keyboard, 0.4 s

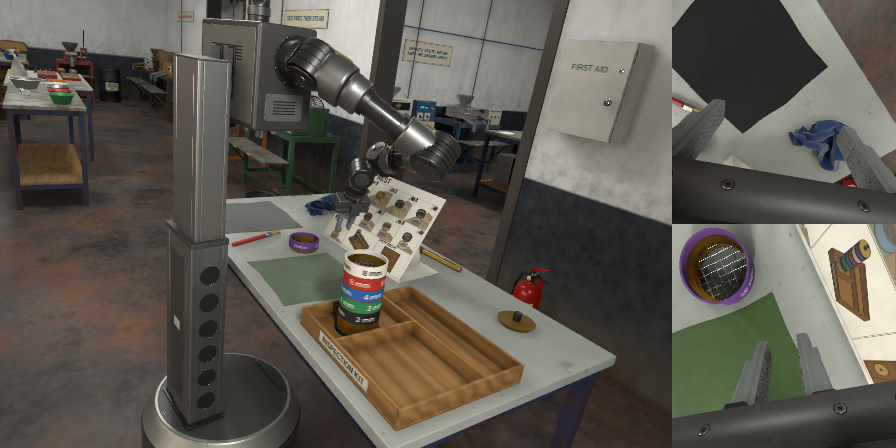R 87 524 1454, -14 94 31, 93 1 38, 26. L -243 331 1913, 0 100 -1, 39 0 92, 110. Base. Camera 654, 4 34 94, 99 -12 0

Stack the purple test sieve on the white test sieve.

R> a48 f25 w56
